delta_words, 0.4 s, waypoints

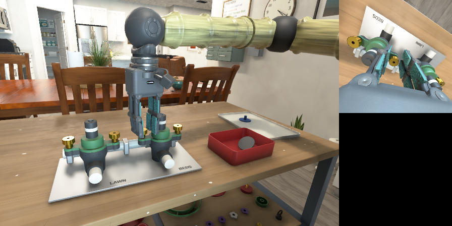R -57 187 456, 0 100 0, -83 0 -56, 31. Camera 1105, 1 31 95, 100 -4 0

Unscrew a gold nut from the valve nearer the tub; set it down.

R left 10 up 1 near 2 cw 37 open 9
